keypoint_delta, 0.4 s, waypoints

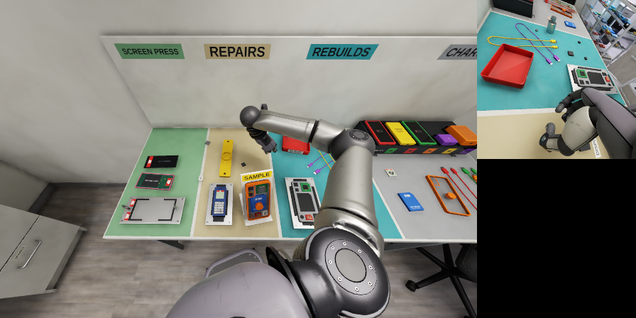R 117 531 439, -1 90 43, 75 29 -60, 12, tips 14 22 90, 14 57 91, 5 36 62, -8 34 55. Base. Head -21 55. Camera 627, 0 82 57, 100 0 0

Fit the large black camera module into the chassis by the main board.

R414521513504531422497516400t500500500i499501500m500500500r500500500 B500500500
